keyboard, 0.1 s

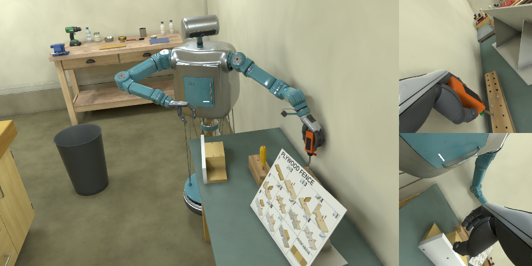R -126 872 1796, 39 82 -43, 90 -43 0, 40, tips 15 20 125, 21 74 125, 4 75 125. L 451 856 1410, 1 100 -3, -61 3 79, 36, tips 15 -20 124, 22 -72 125, 4 -72 125. Base. Camera 1055, -4 47 88, 100 8 0

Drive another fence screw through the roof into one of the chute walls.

L> r10 x15
